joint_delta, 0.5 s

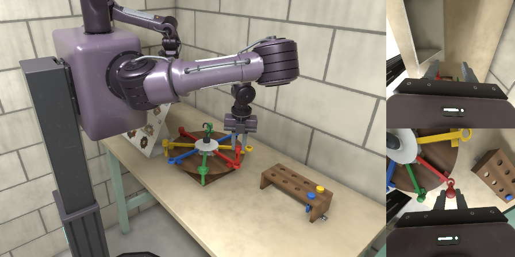R joints 106 42 -118 111 -70 6 109, 438 -181 198, -1 0 -100, 74 -67 -1, 24. L joints 131 56 -138 103 -72 18 -139, 473 340 271, 0 0 -100, 100 0 0, 56. Torso joints 842. Base. Camera -182 -817 743, 49 73 -47, 83 -56 -1

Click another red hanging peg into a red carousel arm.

R431477465457564445482476 L500500500500500499500500 B500500500
